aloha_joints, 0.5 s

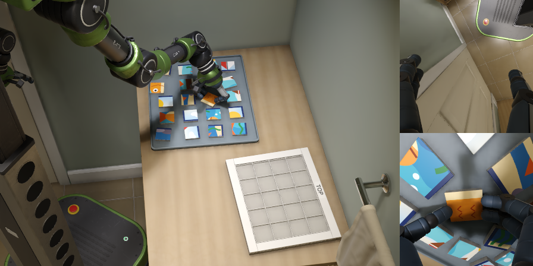R joints 0 21 46 -42 -74 -74, 546 -293 814, -1 0 -100, 3 100 0, 38, tips 0 -28 129, 12 27 131, -12 27 131. L joints 3 -44 123 0 -108 0, 157 226 914, 21 1 -98, -98 -5 -21, 126, tips 0 75 145, 12 -74 147, -12 -74 147. Torso joints 801. Base. Camera -559 -908 2253, 53 31 -79, 51 -86 0
[0.060, -0.762, 2.155, -0.005, -1.879, -0.008, 1.00, 0.000, 0.075, 0.145, 0.012, -0.074, 0.147, -0.012, -0.074, 0.147, 0.001, 0.360, 0.812, -0.735, -1.288, -1.290, 0.30, 0.000, -0.028, 0.129, 0.012, 0.027, 0.131, -0.012, 0.027, 0.131, 0.801, 0.000, 0.000, 0.000]

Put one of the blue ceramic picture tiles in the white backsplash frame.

[0.060, -0.764, 2.155, -0.006, -1.877, -0.008, 1.00, 0.000, 0.075, 0.145, 0.012, -0.074, 0.147, -0.012, -0.074, 0.147, 0.034, 0.282, 1.005, -0.714, -1.368, -1.367, 0.18, 0.000, -0.021, 0.127, 0.012, 0.022, 0.129, -0.012, 0.022, 0.129, 0.801, 0.000, 0.000, 0.000]
